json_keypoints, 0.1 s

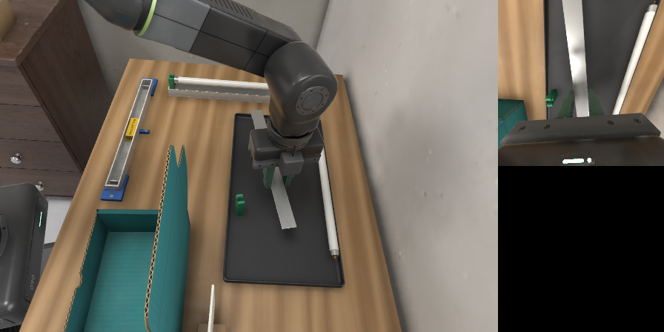R 632 -25 73, 0 0 -100, 100 -6 0, 25. Camera 462 -330 567, 20 56 -80, 97 -25 7
{"arm": {"points": [631.6, -25.1, 192.7, 609.3, -24.0, 72.7, 653.9, -26.9, 72.7]}}

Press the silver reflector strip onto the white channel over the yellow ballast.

{"arm": {"points": [597.7, 13.3, 200.1, 580.8, 15.4, 80.1, 614.2, 10.3, 80.1]}}
